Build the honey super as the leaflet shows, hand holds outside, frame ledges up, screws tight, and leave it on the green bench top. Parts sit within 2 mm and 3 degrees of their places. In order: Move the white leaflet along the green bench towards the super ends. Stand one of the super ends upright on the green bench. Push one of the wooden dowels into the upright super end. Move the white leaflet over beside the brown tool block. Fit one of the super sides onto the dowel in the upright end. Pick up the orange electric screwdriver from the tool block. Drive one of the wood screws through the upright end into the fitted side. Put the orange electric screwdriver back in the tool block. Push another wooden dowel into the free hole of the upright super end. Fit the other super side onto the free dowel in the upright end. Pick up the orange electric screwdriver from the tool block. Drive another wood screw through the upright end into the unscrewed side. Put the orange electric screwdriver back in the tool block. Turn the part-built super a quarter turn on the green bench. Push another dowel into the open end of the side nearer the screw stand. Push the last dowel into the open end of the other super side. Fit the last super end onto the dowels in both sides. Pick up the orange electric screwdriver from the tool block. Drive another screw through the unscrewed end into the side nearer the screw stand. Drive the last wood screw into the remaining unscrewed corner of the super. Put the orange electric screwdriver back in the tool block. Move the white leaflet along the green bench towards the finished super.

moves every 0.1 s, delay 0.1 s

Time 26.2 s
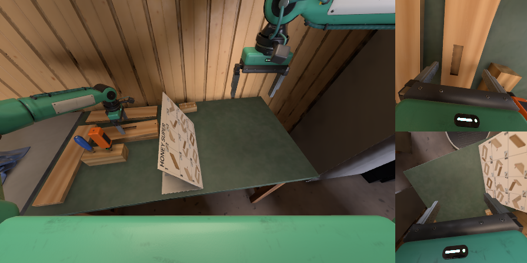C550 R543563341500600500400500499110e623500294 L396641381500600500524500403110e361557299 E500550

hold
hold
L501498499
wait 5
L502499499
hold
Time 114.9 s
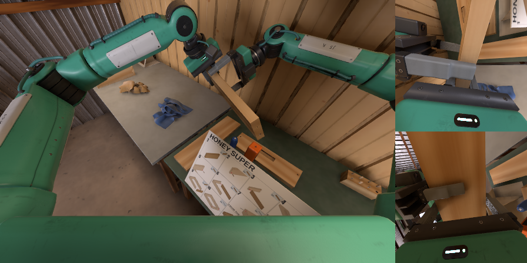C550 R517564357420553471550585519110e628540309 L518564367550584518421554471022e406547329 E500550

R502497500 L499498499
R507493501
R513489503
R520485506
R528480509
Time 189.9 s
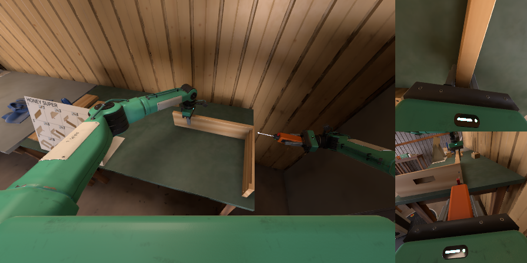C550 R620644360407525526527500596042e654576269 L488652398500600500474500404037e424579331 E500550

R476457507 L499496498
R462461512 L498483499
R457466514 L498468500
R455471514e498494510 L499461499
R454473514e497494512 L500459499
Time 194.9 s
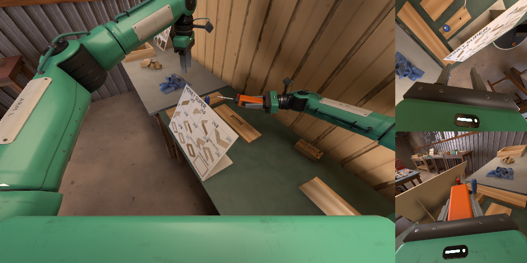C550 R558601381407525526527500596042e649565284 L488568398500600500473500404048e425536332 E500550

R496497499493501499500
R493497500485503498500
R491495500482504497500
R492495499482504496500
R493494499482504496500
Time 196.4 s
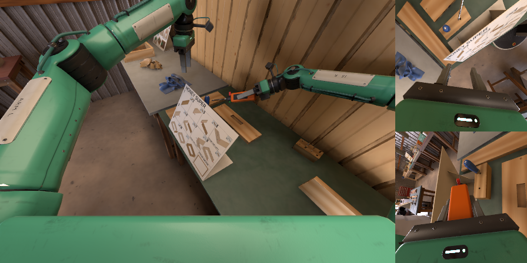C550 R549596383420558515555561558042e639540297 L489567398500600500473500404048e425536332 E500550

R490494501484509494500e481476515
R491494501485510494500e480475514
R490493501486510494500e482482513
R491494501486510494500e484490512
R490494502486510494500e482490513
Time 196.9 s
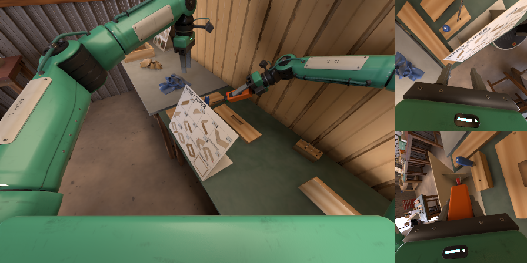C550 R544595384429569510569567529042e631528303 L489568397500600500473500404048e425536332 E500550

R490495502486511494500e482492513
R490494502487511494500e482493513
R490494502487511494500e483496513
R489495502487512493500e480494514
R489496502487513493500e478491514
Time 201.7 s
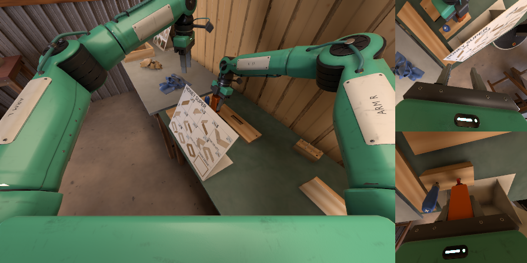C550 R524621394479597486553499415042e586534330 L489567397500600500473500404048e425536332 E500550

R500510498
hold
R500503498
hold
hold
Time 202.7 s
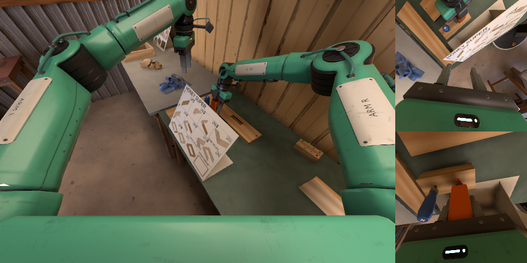C550 R524625394479597486553499415042e586537331 L489567398500600500473500404048e425536333 E500550

hold
hold
hold
hold
hold
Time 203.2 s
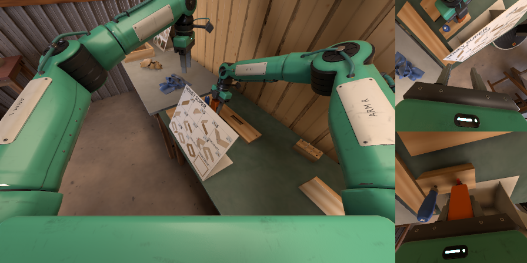C550 R524625394479597486553499415042e586537331 L489567398500600500473500404048e425536332 E500550

hold
hold
hold
hold
hold
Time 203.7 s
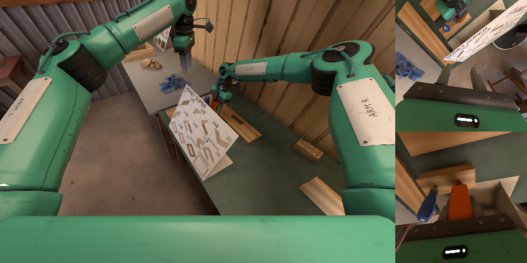C550 R524625394479597486553499415042e586537331 L489567398500600500473500404048e425536332 E500550

hold
hold
hold
hold
hold
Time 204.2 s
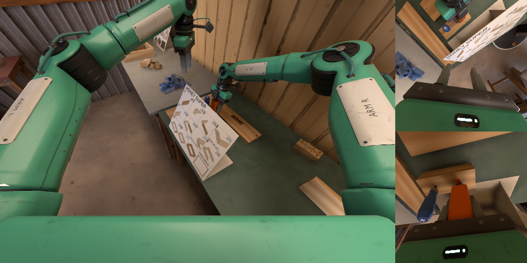C550 R524625394479597486553499415042e586537331 L489567398500600500473500404048e425536332 E500550

hold
hold
hold
hold
hold
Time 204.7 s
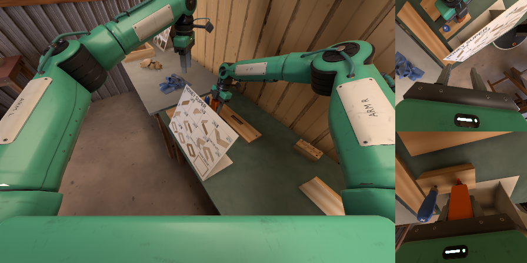C550 R524625394479597486553499415042e586537331 L489567398500600500473500404048e425536332 E500550

hold
hold
hold
hold
hold
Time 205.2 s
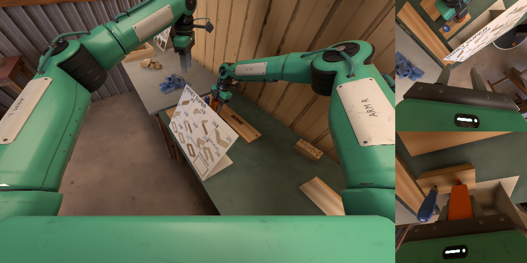C550 R524625394479597486553499415042e586537331 L489567398500600500473500404048e425536332 E500550

hold
hold
hold
hold
hold
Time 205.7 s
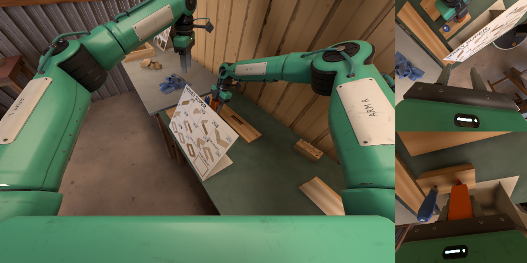C550 R524625394479597486553499415042e586537331 L489567398500600500473500404048e425536332 E500550

R500504499500500500526
hold
hold
R499498498
hold
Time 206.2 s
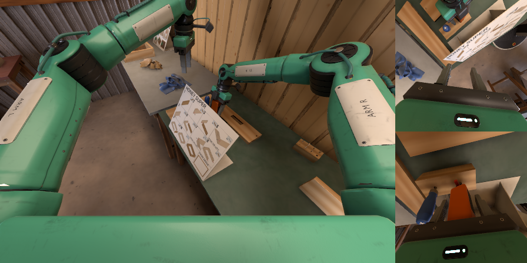C550 R524627394479597486553499415068e586537330 L489567397500600500473500404048e425536332 E500550

hold
R501497499
R503487501
R505473503
R507466503
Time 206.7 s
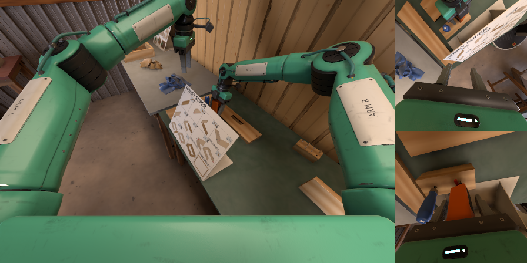C550 R524625394479597486553499415068e586536330 L489567397500600500473500404048e425536332 E500550

R507465503
R507464503
R507462504e498485496
R505458502
R502456499
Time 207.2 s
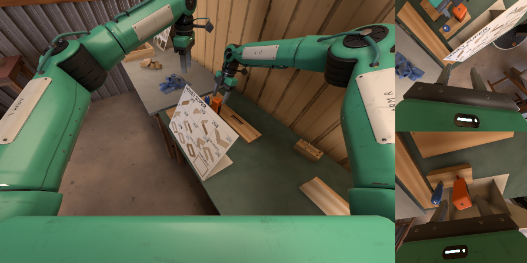C550 R528605397479597486553500415068e588525327 L489567397500600500473500404048e425536332 E500550

R500468498
hold
hold
hold
hold
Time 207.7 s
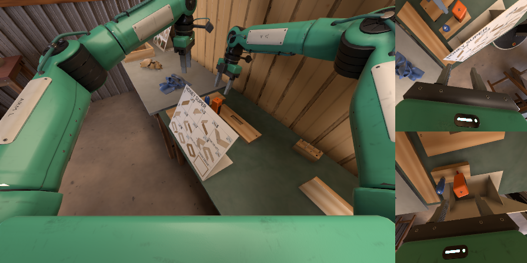C550 R528594397479597486553499415068e588522326 L489567398500600500473500404048e425536332 E500550

hold
R500498498 B500500499
B499500494
B498500486
B497500477
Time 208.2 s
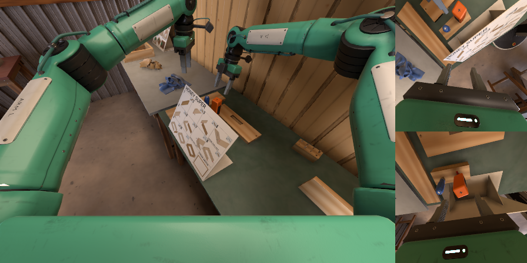C550 R529594397479597486553499415068e590522325 L489568397500600500473500404048e426536332 E500550

B496500469
B494500461
B493499454
B492499446
B491500442
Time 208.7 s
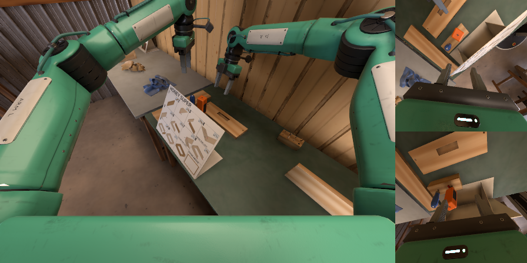C550 R529595397479597486553499415068e589522325 L489568397500600500473500404048e425536332 E500550

B490500435
B490500430
B489500424
B489500422
B488500419
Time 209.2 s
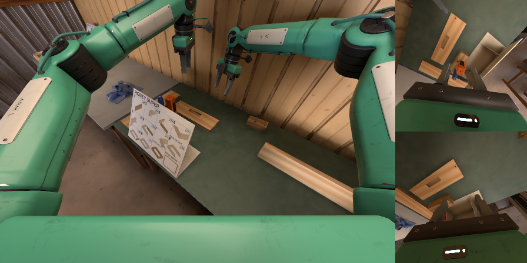C550 R529595397479597486553499415068e589522325 L489568397500600500473500404048e425536332 E500550

B488500415
B487500414
B487500415
B487500415
B488500417
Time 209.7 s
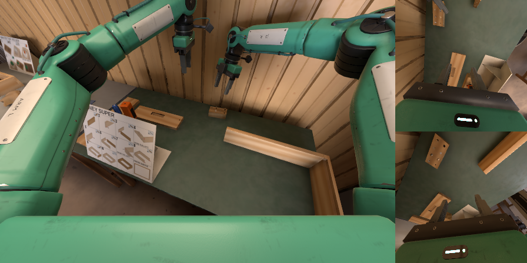C550 R529595397479597486553499415068e589522325 L489568397500600500473500404048e425536332 E500550

B488500417
B489500421
B489500424
B490499430
B490499434
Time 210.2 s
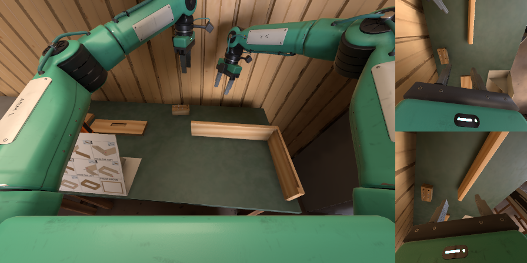C550 R528595397479597486553499415068e591522323 L489568397500600500473500404048e428536333 E500550

B491500440
B492500447
B494500454
B494500460
B495500468
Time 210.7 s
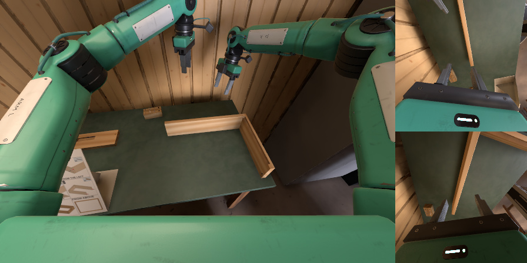C550 R528594397479597486553499415068e590522324 L489567398500600500473500404048e426536333 E500550

B497500476
B498500484
hold
hold
hold
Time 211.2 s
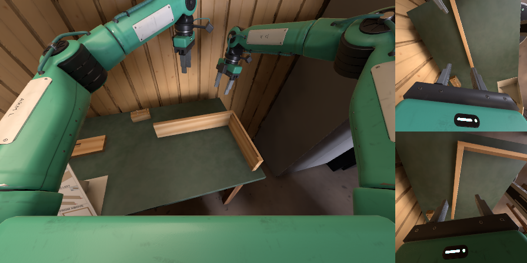C550 R528595397479597486553499415068e588522326 L489567398500600500473500404048e425536332 E500550

hold
hold
L482513505503503504495
L464527512506505508493
L455534516507506509500
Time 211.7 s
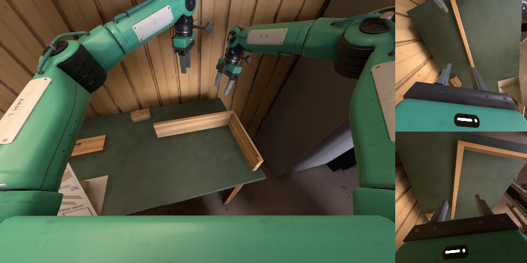C550 R528594397479597486553499415068e588522326 L484571399496600503470502404041e420539332 E500550

L455532515507506510495
L455531515507506510500e479510497
L456530515507506510495
L456529515507506510500
L456530515506506511500
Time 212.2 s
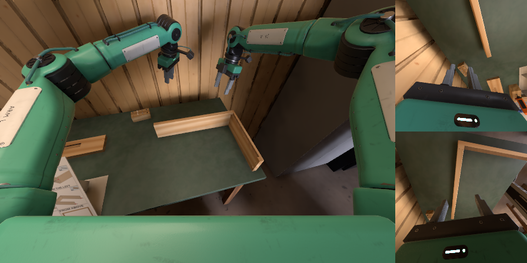C550 R529594397479597486553499415068e589522326 L461588408480597517459507409031e408545330 E500550

L455531516506506511500
L456530515506506511493e486511496
L457529515506506511500
L457530515506506511500
L458532514505505511500
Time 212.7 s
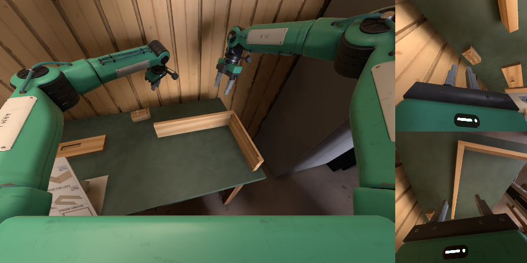C550 R529594397479597486553499415068e589522326 L440603416465589528449507414024e400549327 E500550

L460532514505505511500
L461535513505505512500
L462536513505505512500e501518501
L467538511505505511500e504520502
L473539509504504510500e507521501
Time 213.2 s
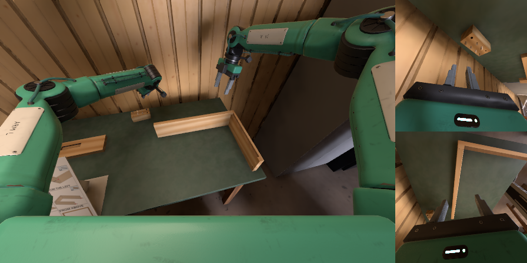C550 R529594397479597486553499415068e589521326 L417623425450576540440502420024e396559325 E500550

L484539504503503507500
L495534501
L500523499
L501512499
hold
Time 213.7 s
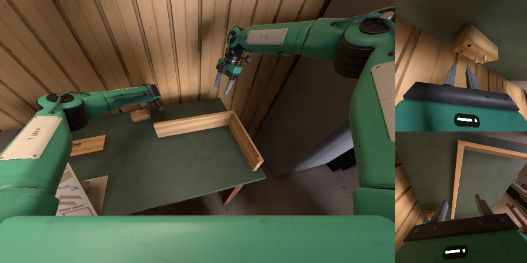C550 R529595397479597486553499415068e589522326 L410641427445571544437500422024e398568326 E500550

L501500498
hold
hold
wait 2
L501498499
L502498499
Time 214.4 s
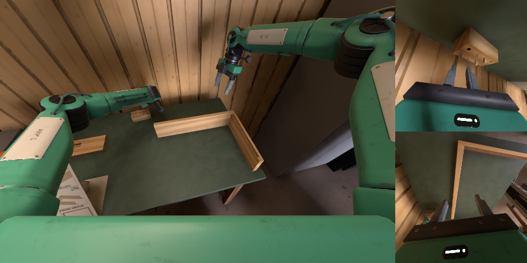C550 R529595397479597486553499415068e589522326 L411642427445571545437500422024e399569326 E500550

L502498499
hold
hold
L502505501500500500494
L503511503
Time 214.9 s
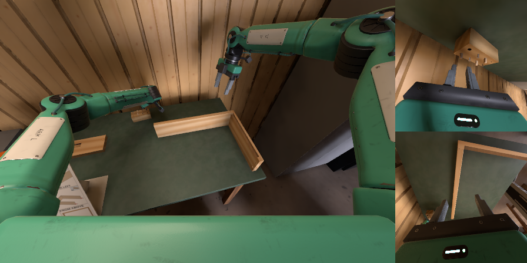C550 R529595397479597486553499415068e589522326 L411642428445571545437500422020e400569326 E500550

L503513502
L501511500
L501509499
L500507499
L500504499
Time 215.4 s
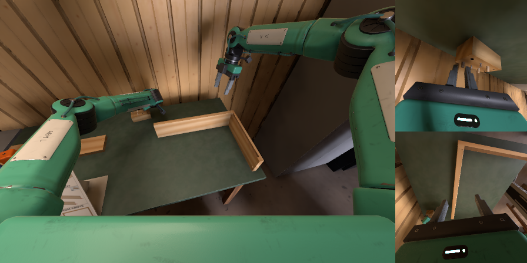C550 R529595397479597486553499415068e589522326 L412648429445571544437500422018e403573327 E500550

hold
L500499498
L500499498500500500482
hold
hold
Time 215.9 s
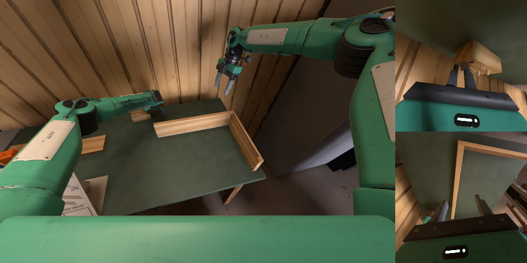C550 R529594397479597486553499415068e589522326 L412649429445571545437500422006e403574327 E500550

hold
hold
hold
hold
hold
